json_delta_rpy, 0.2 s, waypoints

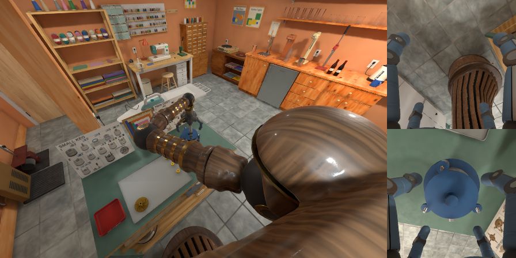R 702 -447 1040, 0 0 -100, 89 -46 0, 150, tips 0 -85 179, 85 0 179, 0 85 179, -84 0 179. L 49 563 866, 0 0 -100, 97 23 0, 195, tips 0 110 179, 110 0 179, 0 -110 179, -110 0 179. Base. Head -36 46. Camera 99 -46 1791, 56 -41 -72, -59 -81 0

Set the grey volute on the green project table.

{"right": {"position": {"x": -0.3, "y": 0.6, "z": -8.5}, "thumb": {"thumb_x": 0.0, "thumb_y": 0.5, "thumb_z": -0.1}, "index": {"index_x": 0.4, "index_y": 0.0, "index_z": 0.0}, "middle": {"middle_x": 0.0, "middle_y": 0.6, "middle_z": -0.1}, "ring": {"ring_x": -0.4, "ring_y": 0.0, "ring_z": 0.0}}, "left": {"position": {"x": 0.2, "y": 0.0, "z": 0.0}}}
